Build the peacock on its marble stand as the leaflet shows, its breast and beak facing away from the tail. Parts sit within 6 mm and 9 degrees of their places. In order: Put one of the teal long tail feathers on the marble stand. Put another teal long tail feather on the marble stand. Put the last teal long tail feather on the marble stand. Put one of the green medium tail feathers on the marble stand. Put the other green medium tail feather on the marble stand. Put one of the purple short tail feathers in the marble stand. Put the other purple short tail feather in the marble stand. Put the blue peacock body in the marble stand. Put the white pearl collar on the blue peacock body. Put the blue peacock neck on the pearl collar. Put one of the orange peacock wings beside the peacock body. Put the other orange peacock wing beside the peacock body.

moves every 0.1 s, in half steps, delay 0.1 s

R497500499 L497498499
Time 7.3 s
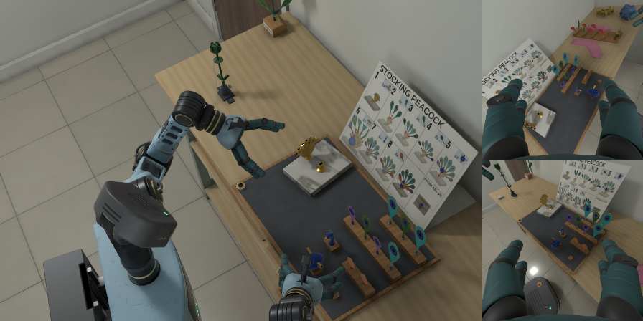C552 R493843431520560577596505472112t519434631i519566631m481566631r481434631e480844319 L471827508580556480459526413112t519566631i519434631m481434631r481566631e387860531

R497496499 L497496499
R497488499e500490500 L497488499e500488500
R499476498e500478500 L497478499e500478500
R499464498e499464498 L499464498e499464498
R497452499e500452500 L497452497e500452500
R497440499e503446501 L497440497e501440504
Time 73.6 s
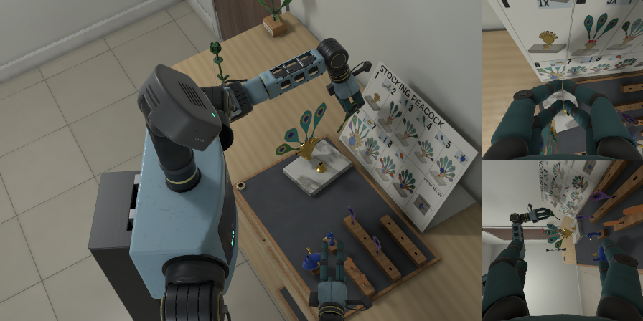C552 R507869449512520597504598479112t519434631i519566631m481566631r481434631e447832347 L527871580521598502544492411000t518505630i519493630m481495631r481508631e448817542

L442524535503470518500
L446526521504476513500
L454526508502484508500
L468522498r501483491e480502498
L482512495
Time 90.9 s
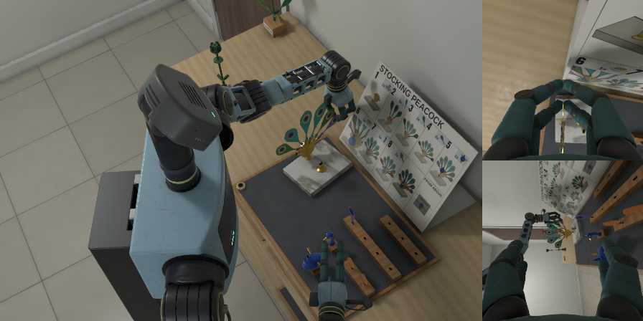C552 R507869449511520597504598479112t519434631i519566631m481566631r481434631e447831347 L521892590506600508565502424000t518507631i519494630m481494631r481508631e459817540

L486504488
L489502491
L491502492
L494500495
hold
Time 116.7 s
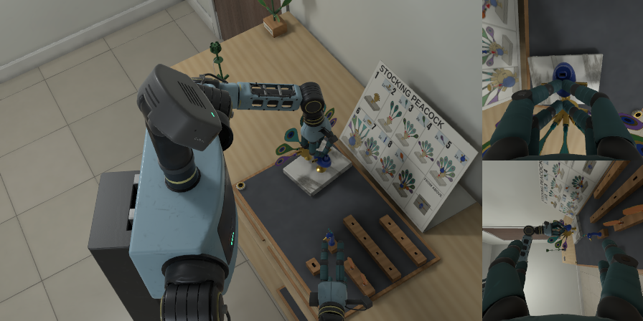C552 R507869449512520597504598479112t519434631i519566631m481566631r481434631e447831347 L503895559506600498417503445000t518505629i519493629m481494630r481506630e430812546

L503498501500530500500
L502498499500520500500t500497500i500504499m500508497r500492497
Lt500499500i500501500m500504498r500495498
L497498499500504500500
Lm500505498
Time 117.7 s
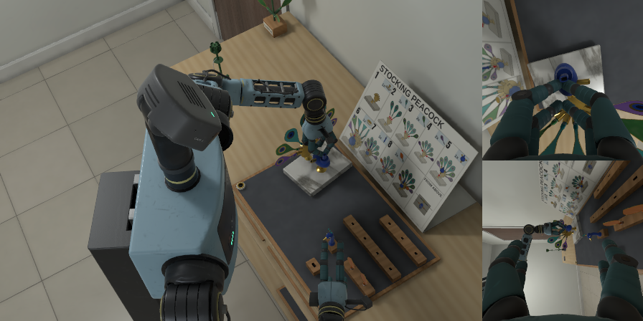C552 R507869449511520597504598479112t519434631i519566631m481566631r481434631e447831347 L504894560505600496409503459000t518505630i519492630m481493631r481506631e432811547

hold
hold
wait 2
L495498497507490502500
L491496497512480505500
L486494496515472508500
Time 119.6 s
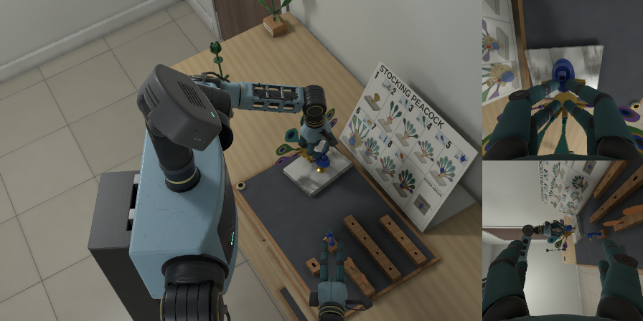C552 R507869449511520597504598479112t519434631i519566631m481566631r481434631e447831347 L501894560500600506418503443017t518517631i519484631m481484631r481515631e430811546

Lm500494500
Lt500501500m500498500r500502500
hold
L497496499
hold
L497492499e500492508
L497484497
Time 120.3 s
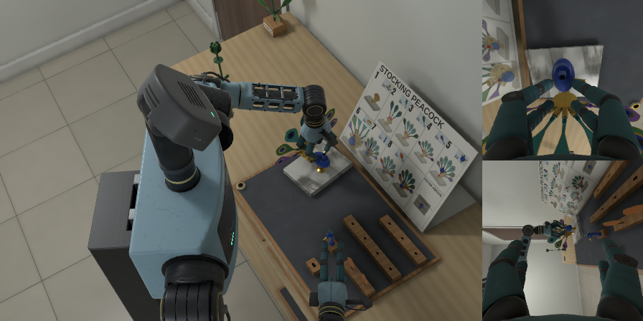C552 R507869449511520597504598479112t519434631i519566631m481566631r481434631e447831347 L501893560500600506418503443026t518521631i519479631m481479631r481521631e430811546

L497482497
hold
hold
L499496498
hold
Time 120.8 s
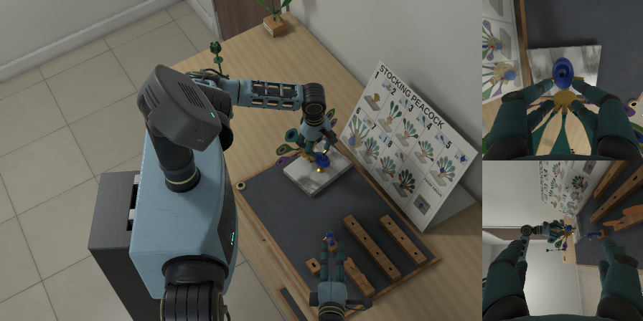C552 R507869449512520597504598479112t519434631i519566631m481566631r481434631e447832347 L501891560500600506418504443026t518521631i519479631m481479631r481521631e430810547

hold
hold
Lt500507502i500494502m500494502r500506502
Lt500521504i500479504m500479504r500521504
Lt500536502i500464502m500464502r500536502
Lt500536498i500461498m500461498r500539498
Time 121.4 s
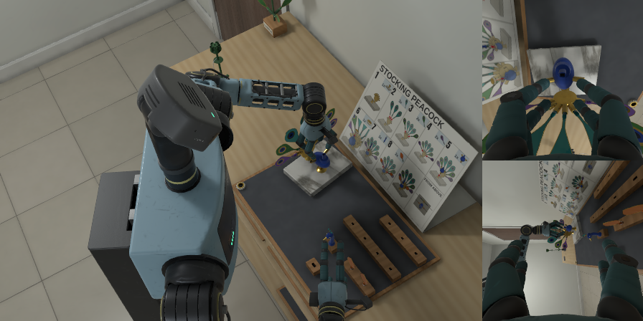C552 R507869449511520597504598479112t519434631i519566631m481566631r481434631e447832347 L501891560500600506418503443061t518540635i519463635m481463635r481537635e430810547

Lt500526496i500471496r500529496
hold
Lm500493498
hold
L497496499t500495500i500505500m500506500r500495500
L497482497t500489500i500512500m500512500r500488500
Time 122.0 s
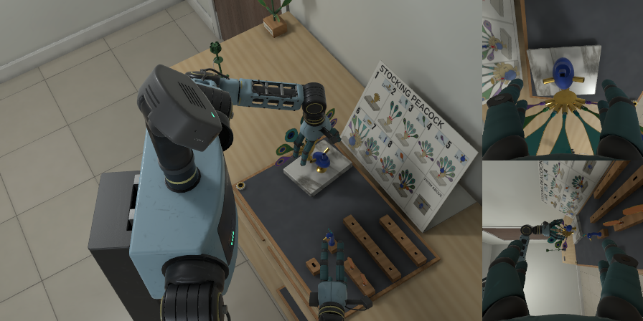C552 R507869449511520597504598479112t519434631i519566631m481566631r481434631e447832347 L501891560500600506418503443112t518566631i519434631m481434631r481566631e430810547

L497464497m500512500
L499438496t500490499i500511499m500511499r500489499
L501418496t500490499i500511499m500511499r500490499
L503396495t500489499i500511498m500511496r500489498
L505378496t500488491i500512490m500512489r500488490
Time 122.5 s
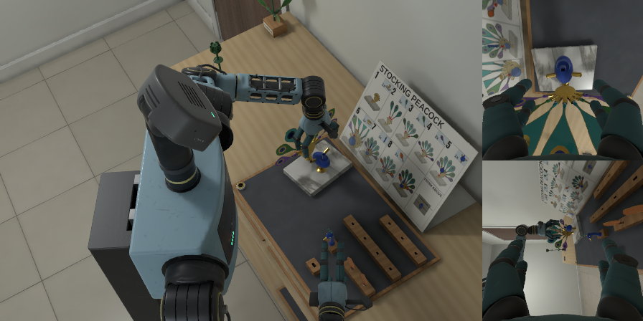C552 R507869449511520597504598479112t519434631i519566631m481566631r481434631e447832347 L501881559500600506418504443082t518549631i519451631m481451631r481550631e427805550

L509366501t500486485i500515485m500518483r500485485
L511360507t500485483i500516483m500515484r500484483
L512358517501502502500t500488487i500513487m500512488r500487487
L509362529t500499498i500500499m500499499r500500499
L499374544498504501500t500497499i500505498m500505498r500495498
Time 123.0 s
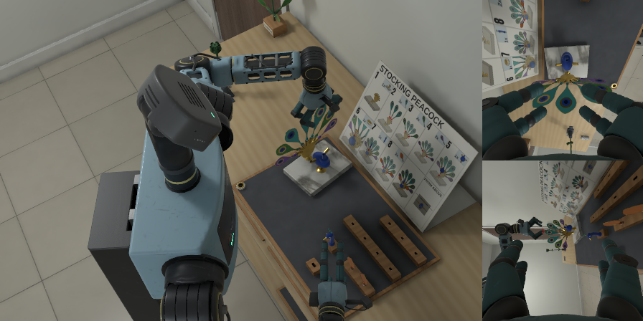C552 R507869449511520597504598479112t519434631i519566631m481566631r481434631e447832347 L504853561500600506418504443041t518528613i519471614m481472613r481529614e427800553

L488390556495508497500t500497497i500503497m500502497r500497497
L470416566488514489500t500496497i500504496m500503497r500496496
L453446569480518483500t500498497m500501497e467500489
L433476567474520477500m500501500e448504481
L419502561471522475500t500498498i500503498m500504498r500496498e444512474
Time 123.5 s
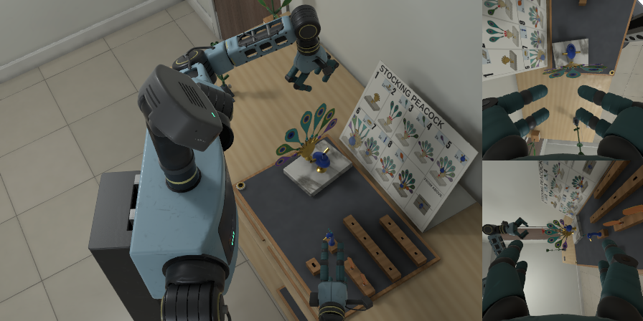C552 R507869449511520597504598479112t519434631i519566631m481566631r481434631e447831347 L500835573507600497414505450036t519526611i519474611m481474611r481526611e424799552

L402530548474522477500t500499499i500501499m500502499r500499499e440524462
L391552532478522484500t500501500i500500499m500499499r500500499
L387572513487520492500t500501501m500498500
L387584496498518501500
L393592479509514508500
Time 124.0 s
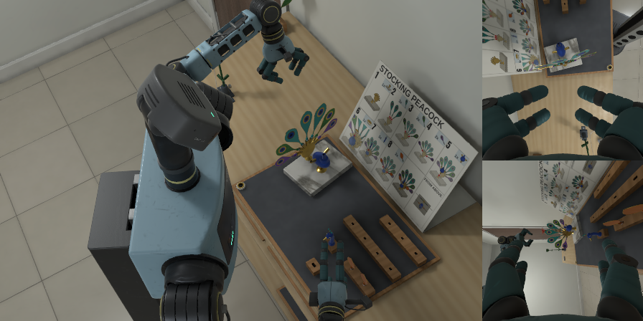C552 R506869449511520597504598479112t519434631i519566631m481566631r481434631e447832347 L480843582518596479408509462035t519526610i519474610m481475610r481526610e411804543

L402596468514514512500e438524429
L409598457517512515500
L415602451520512517500e448522420
L422604445521512514500e457532409
L429608441521512512500e467538401
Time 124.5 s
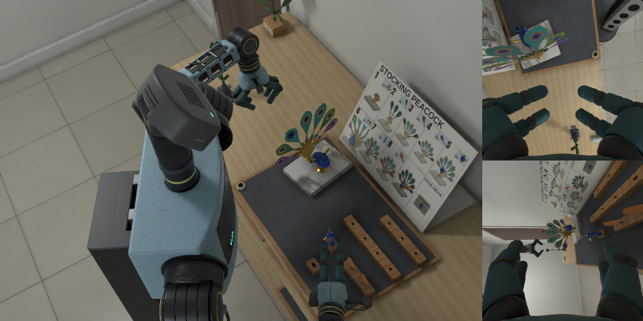C552 R506869449511520597504598479112t519434631i519566631m481566631r481434631e447831347 L460864575508599489404504472035t519526610i519474610m481474610r481526610e399809527

L435610439516512512500e473530406
L440612435513510508500
L446614435510508505500
L451616438508508504500
L457616444
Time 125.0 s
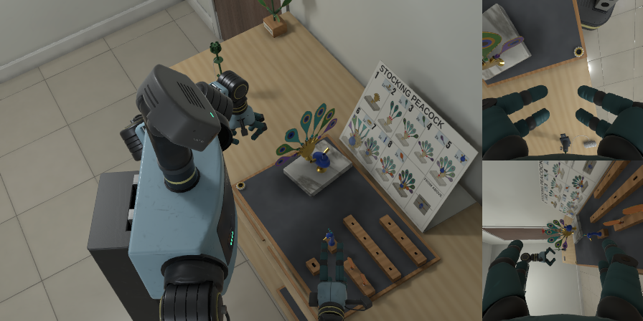C552 R506869449511520597504598479112t519434631i519566631m481566631r481434631e447831347 L446888563501600499402501480035t519526610i519474610m481474610r481526610e394814510

L463616449501504502500
L473608460501504502500
L483596472
L490576482
L497558490
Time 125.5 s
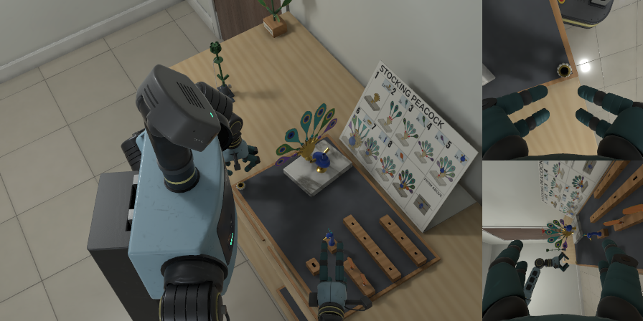C552 R506869449512520597504598479112t519434631i519566631m481566631r481434631e447831347 L440911555500600500401500483035t519526610i519474610m481474610r481526610e397818505

L498534494
hold
hold
L500500500
hold
hold
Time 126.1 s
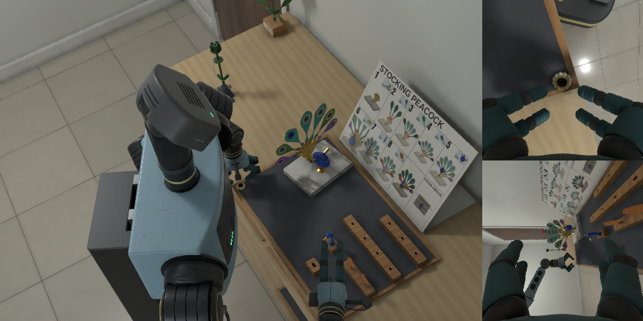C552 R506869449512520597504598479112t519434631i519566631m481566631r481434631e447831347 L440917554500600500401500483035t519526610i519474610m481474610r481526610e398820505

L499512498
L501524497
L501530497
L503528497499500498500
L501518497
hold
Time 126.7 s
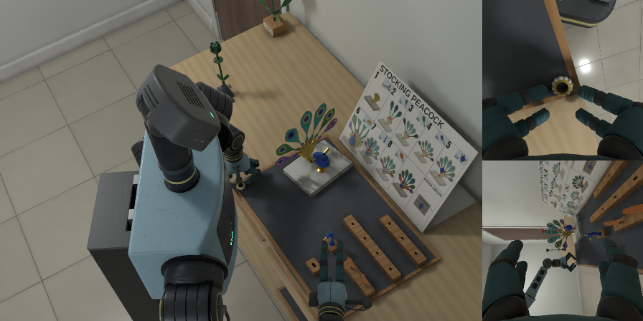C552 R506869449512520597504598479112t519434631i519566631m481566631r481434631e447831347 L440922554500600500401500483035t519526610i519474610m481474610r481526610e401822506

hold
hold
hold
hold
Lt500497499i500504499m500504499r500496499
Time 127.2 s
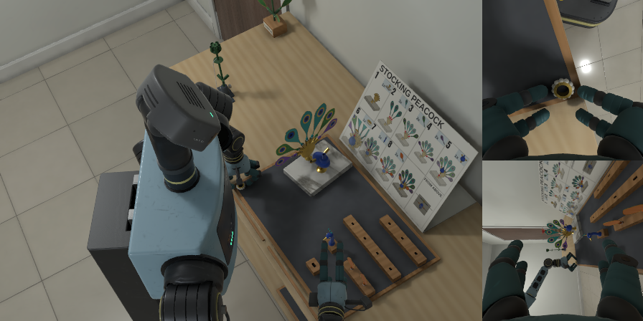C552 R506869449512520597504598479112t519434631i519566631m481566631r481434631e447831347 L440922554501600500401501483035t519526610i519474610m481474610r481526610e401822506

hold
L500500500t500497499
Lt500494499i500506499m500505499r500494499
Lm500505500
Lt500495500i500505500m500505500r500495500
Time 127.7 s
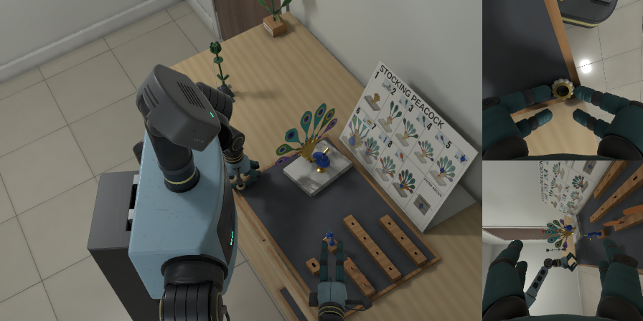C552 R506869449512520597504598479112t519434631i519566631m481566631r481434631e447831347 L440922554501600500401501483025t519520609i519479609m481480609r481520609e401822506

Lt500501500i500500499m500505501r500495500
Li500500499m500505500r500495500
Lm500505500r500495500
Lm500505500r500495500
Lm500505500r500495500
